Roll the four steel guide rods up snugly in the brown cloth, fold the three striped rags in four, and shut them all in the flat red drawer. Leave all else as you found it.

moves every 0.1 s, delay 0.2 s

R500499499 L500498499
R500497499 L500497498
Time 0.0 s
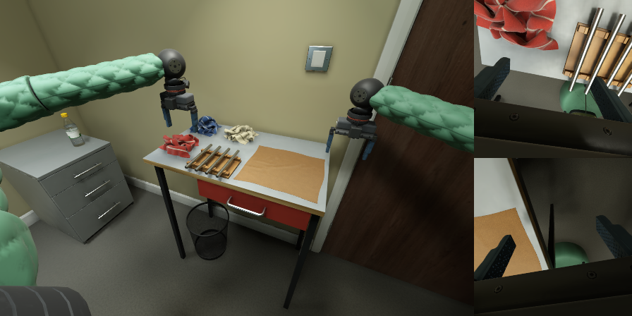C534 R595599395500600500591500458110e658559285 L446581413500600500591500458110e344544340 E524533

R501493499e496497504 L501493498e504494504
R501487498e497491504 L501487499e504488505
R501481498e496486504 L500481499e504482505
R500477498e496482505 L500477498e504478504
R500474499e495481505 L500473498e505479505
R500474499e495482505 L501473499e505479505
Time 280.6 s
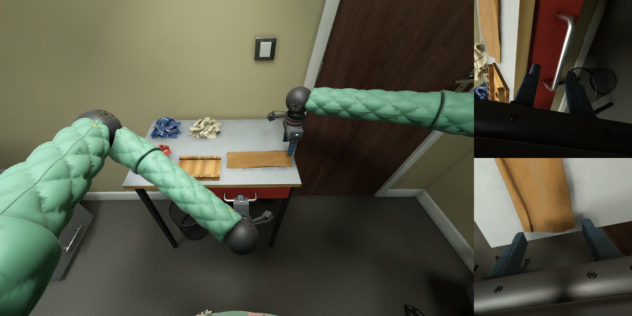C547 R549642392500600500498500600075e652561322 L500664342500561579500579439034e396587352 E500546

L499504506485501500497e482489496
L500506506486500499500e484492496
L500508505486500499500
L499509505486500500500
L499510506487500500500
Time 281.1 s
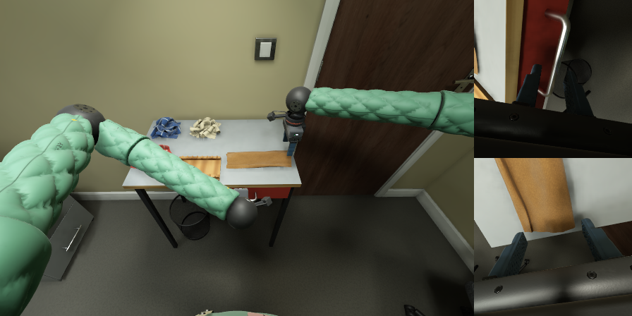C547 R549642392500600500498500600075e652561322 L500668346500580560500560420031e388582351 E500546

L499510506492500500500
L499511506
L500511505
L499510505
L499505503
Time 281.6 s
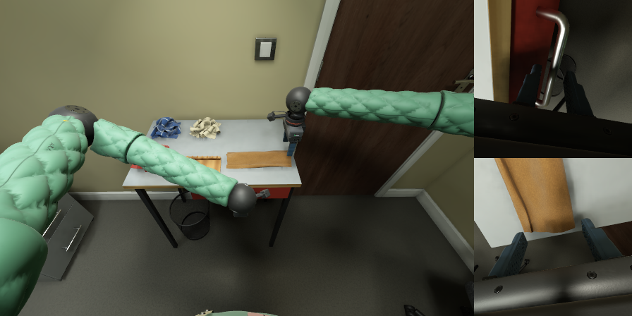C547 R549642392500600500498500600075e652561322 L500675349500587550500550413031e386583349 E500546

hold
hold
L499499499500500500484
hold
hold
hold
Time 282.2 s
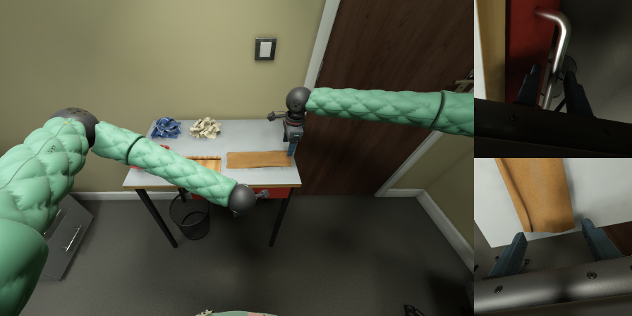C547 R549642392500600500498500600075e652561322 L500676350500587550500550413025e386584349 E500546

L500499499500500500485
hold
hold
hold
hold
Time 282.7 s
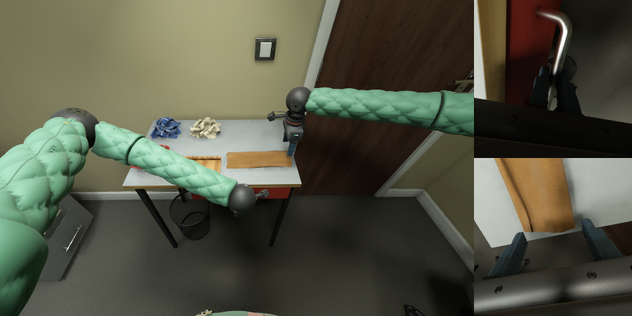C547 R549642392500600500498500600075e652561322 L500676350500587550500550413012e386584349 E500546

hold
L500499497
L500499495
L500499493
L500499491
L500499491e502498502
L500499493
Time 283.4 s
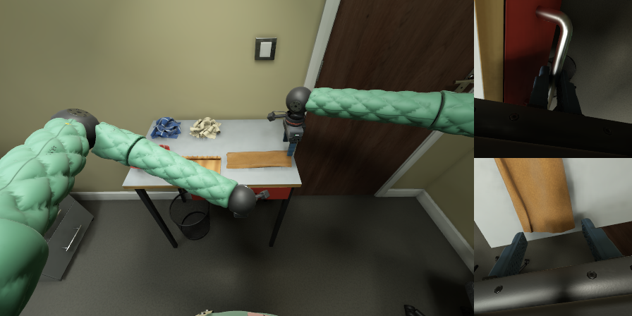C547 R549642392500600500498500600075e652561322 L500676349500586550501550414012e386585349 E500546

hold
hold
hold
L500499490
L500499481
L500499475
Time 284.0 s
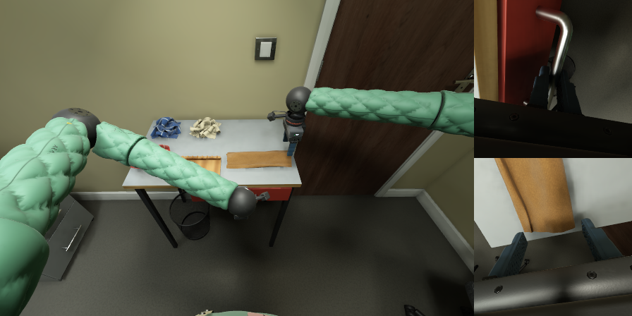C547 R549642392500600500498500600075e652561322 L500676348500586550501550414012e387585349 E500546

R499498499 L500499475
L499499474
L499499474
L499499474
L499499474
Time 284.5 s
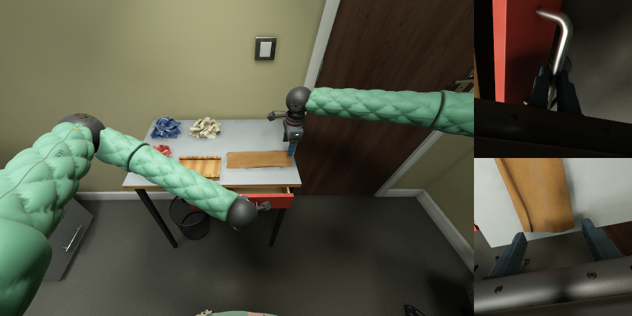C547 R549642392500600500498500600075e652561322 L500676336500586551501551414012e388590348 E500546

L499499475499501500500
L499499474
L499499474
L499499474
L499499475
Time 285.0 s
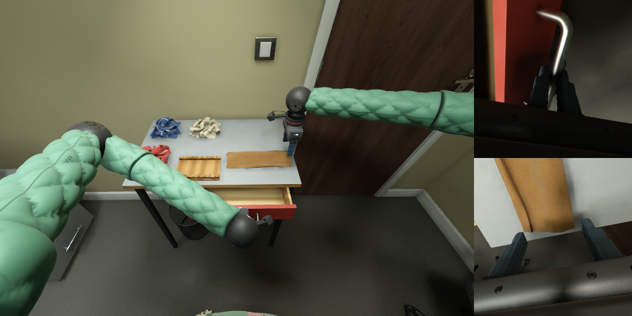C547 R549642392500600500498500600075e652561322 L500676324500586551501551414012e391596348 E500546

L498499474
L498499474
L498499475
L498499480
hold
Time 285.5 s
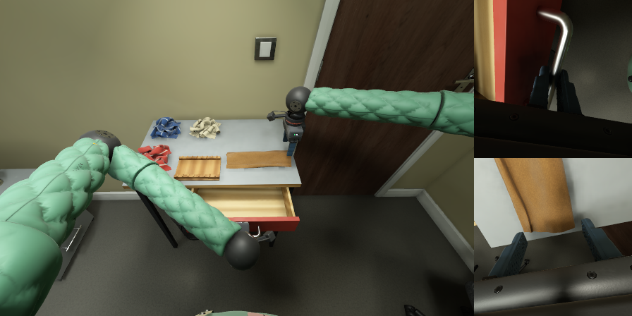C547 R549642392500600500498500600075e651561322 L500676312500586551501551414012e395604346 E500546

hold
hold
L498499497
L498499495
L499499493500502501500
L499499492
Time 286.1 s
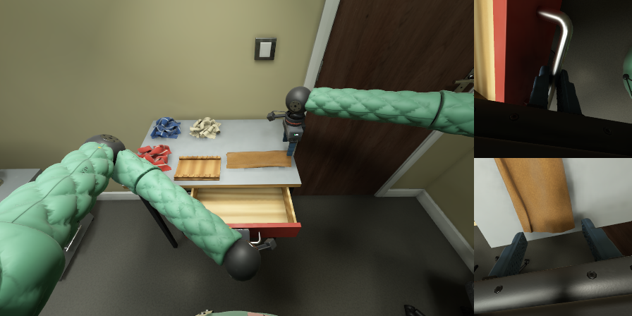C547 R549642392500600500498500600075e651561322 L500676309500586550501550414012e396605346 E500546

L499499491
L499499491
L499499491e503497502
L499499491499502501500
L499499491
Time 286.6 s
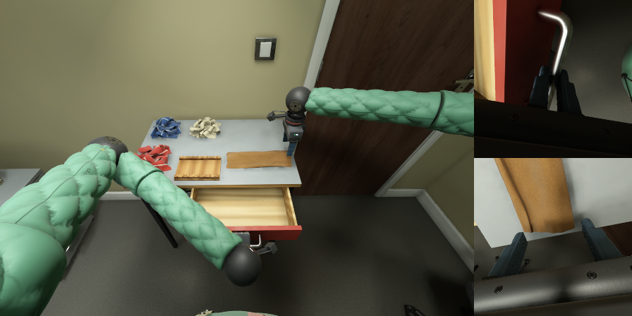C547 R549642392500600500498500600075e652561322 L500676306500586551501551414012e398607346 E500546

L499499491
L499499492
L499499492
L499499491
L499499491
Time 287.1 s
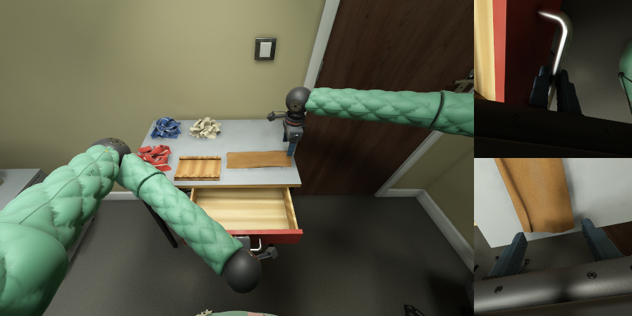C547 R549642392500600500498500600075e652561322 L500676303500586550501550414012e400608346 E500546

L499499492
L499499492
L499499491
L499499491
L499499492
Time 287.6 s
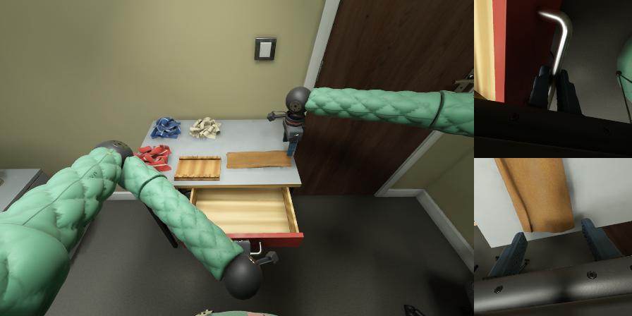C547 R549642392500600500498500600075e651561322 L500676299500587550501550413012e401611345 E500546

L499499492
L499499492
L499499491
L499499491
L499499491
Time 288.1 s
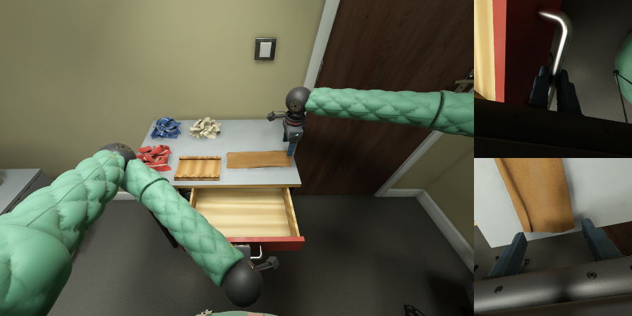C547 R549642392500600500498500600075e652561322 L500676296500587550501550413012e403613345 E500546

L499499491e504498502
L499499492
L499499492
hold
L499499495
